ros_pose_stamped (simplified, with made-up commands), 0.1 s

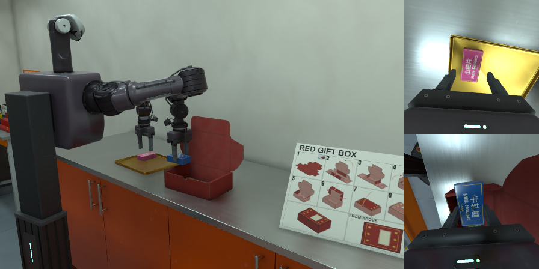R 406 -283 127, 0 0 -100, 99 -17 0, 55. L 618 107 66, 0 0 -100, -15 -99 0, 74. Base. Camera -896 -1240 620, 82 53 -24, 54 -84 -2
right_pose: {position: {x: 0.4059, y: -0.2831, z: 0.1273}, orientation: {x: -0.764, y: -0.645, z: 0.001, w: 0.001}}
right_gripper: {position: 0.0548}
left_pose: {position: {x: 0.6182, y: 0.1067, z: 0.0661}, orientation: {x: -0.997, y: 0.074, z: 0.001, w: 0.001}}
left_gripper: {position: 0.0737}
base: {forward: 0.0000, left: 0.0000, turn_left: 0.000}

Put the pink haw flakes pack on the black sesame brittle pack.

right_pose: {position: {x: 0.4053, y: -0.2834, z: 0.1273}, orientation: {x: -0.764, y: -0.645, z: 0.000, w: 0.002}}
right_gripper: {position: 0.0507}
left_pose: {position: {x: 0.6172, y: 0.1059, z: 0.0614}, orientation: {x: -0.997, y: 0.075, z: 0.001, w: 0.000}}
base: {forward: -0.0001, left: 0.0001, turn_left: 0.000}
